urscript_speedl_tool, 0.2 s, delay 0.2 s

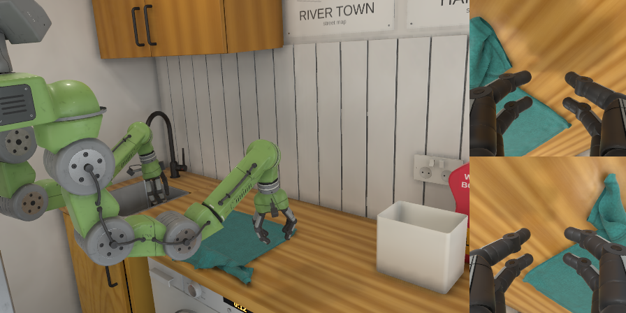R 77 546 1114, 10 98 16, -99 11 -6, 40, tips 18 -28 147, 18 28 147, -18 27 146, -18 -28 147. L -317 546 1491, 16 98 10, 1 -11 99, 40, tips 18 28 147, 18 -28 146, -18 -27 146, -18 28 146. Base. Camera 1567, -2 27 96, 100 8 0

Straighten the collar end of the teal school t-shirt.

speedl(in_tool([-0.106, -0.007, 0.020, 0.04, 0.00, 0.70]), a=5) # right
rq_move(174) # right
set_thumb([0.000, 0.000, 0.000]) # right
set_index([0.000, 0.000, 0.000]) # right
set_middle([0.000, 0.000, 0.000]) # right
set_ring([0.000, 0.000, 0.000]) # right
speedl(in_tool([-0.105, 0.007, 0.020, -0.06, 0.00, -0.70]), a=5) # left
rq_move(174) # left
set_thumb([0.000, 0.000, 0.000]) # left
set_index([0.000, 0.000, 0.000]) # left
set_middle([0.000, 0.000, 0.000]) # left
set_ring([0.000, 0.000, 0.000]) # left
set_base([0.000, 0.000, 0.00])
